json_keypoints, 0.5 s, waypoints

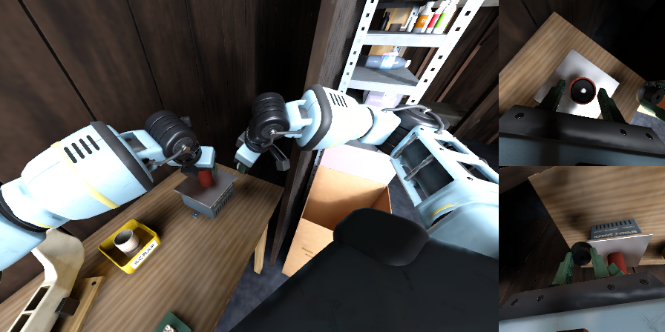R 513 -255 156, 45 1 -89, -40 90 -19, 31. L 579 -145 142, 40 -31 -86, -62 -79 0, 61. Base. Camera 181 -48 480, 64 -43 -64, -56 -83 0
{"right": {"points": [459.7, -256.3, 263.6, 523.6, -278.1, 161.2, 503.2, -232.4, 151.4]}, "left": {"points": [530.8, -107.8, 246.0, 553.8, -176.7, 142.2, 603.8, -112.7, 142.6]}, "base": [0.0, 0.0, 0.000]}

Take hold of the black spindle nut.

{"right": {"points": [517.6, -218.5, 320.0, 547.4, -226.7, 203.6, 538.6, -208.8, 201.9]}, "left": {"points": [508.4, -39.4, 307.2, 538.3, -106.1, 203.6, 582.0, -37.7, 204.1]}, "base": [0.0, -0.1, 0.000]}
